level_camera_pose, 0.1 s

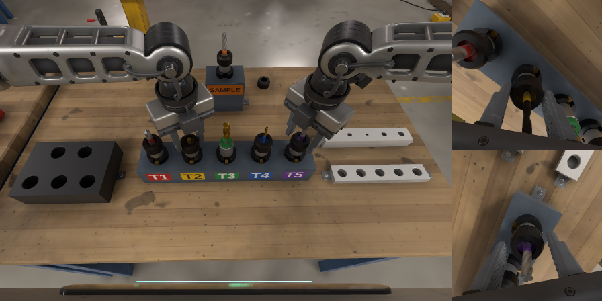R 166 394 285, 0 100 0, 62 0 -78, 52. L -80 394 280, 0 100 0, 87 0 50, 41. Base. Head 0 57. Camera 520, 0 84 54, 100 0 0
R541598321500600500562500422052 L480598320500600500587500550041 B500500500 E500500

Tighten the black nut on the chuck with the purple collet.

R541598321500600500591500460052 L480598320500600500600500505031
